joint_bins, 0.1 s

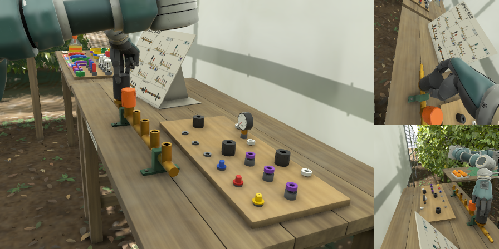R joints 101 14 -96 111 -109 59 -128, 430 178 143, 0 -1 -100, 60 80 -1, 45, tips 14 17 124, 24 77 125, 6 77 125, -10 40 64, -21 39 58. Torso joints 660. Base. Camera 94 -815 369, 48 81 -34, 87 -49 4

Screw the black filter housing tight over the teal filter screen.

131 117 127 127 122 153 171 79 128 128 128 128 127 128 128 127 128 128 128 127 128 128 127 128 128 128 128
